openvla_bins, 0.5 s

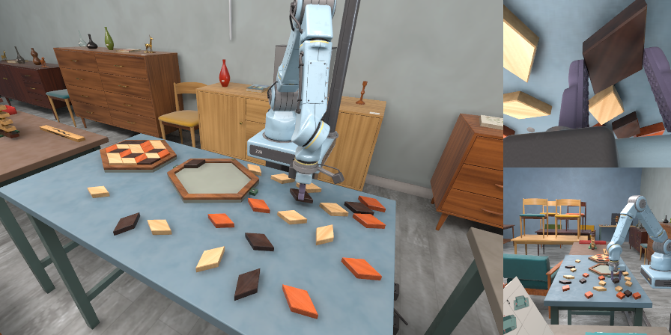R 148 81 732, -2 88 48, 25 -46 85, 41. Base. Camera 469, 2 -87 -49

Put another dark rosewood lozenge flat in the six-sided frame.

74 93 155 129 67 94 114 128 128 128
